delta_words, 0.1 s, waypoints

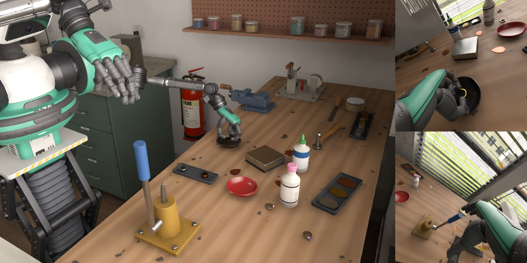R -194 248 688, 0 100 0, 82 0 -58, 96, tips 15 -12 123, 21 106 124, 4 106 125, -13 107 122, -28 104 102. L 93 661 1182, -15 97 -19, -91 -6 41, 11, tips 17 -28 106, 17 -65 108, 6 -45 66, -10 -42 58, -21 -41 53. Camera 680, -2 46 89, 100 5 0

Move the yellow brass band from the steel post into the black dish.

R right 0 L down 6 cw 1 close 3t499498498i501502499m500500500r500500501l500500500
